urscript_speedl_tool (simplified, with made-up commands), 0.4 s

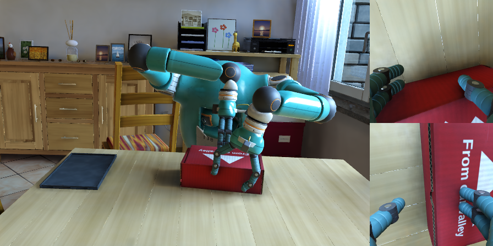R 138 335 1075, -4 97 -23, -14 -24 -96, 75, tips 0 -46 146, 12 46 147, -12 46 147. L 139 370 899, -33 94 3, -90 -33 29, 74, tips 0 46 146, 12 -45 146, -12 -45 146. Base. Camera 422, 1 24 97, 100 -3 0

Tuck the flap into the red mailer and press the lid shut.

right: speedl(in_tool([0.000, -0.009, 0.028, 0.00, 0.00, 0.00]), a=5)
right: rq_move(107)
right: set_thumb([0.000, 0.000, 0.000])
right: set_index([0.000, -0.003, 0.000])
right: set_middle([0.000, -0.003, -0.001])
left: speedl(in_tool([0.000, 0.000, 0.000, 0.00, 0.00, 0.00]), a=5)
left: rq_move(104)
left: set_thumb([0.000, 0.000, 0.000])
left: set_index([0.000, 0.000, 0.000])
left: set_middle([0.000, 0.000, 0.000])
set_base([0.000, 0.000, 0.000])
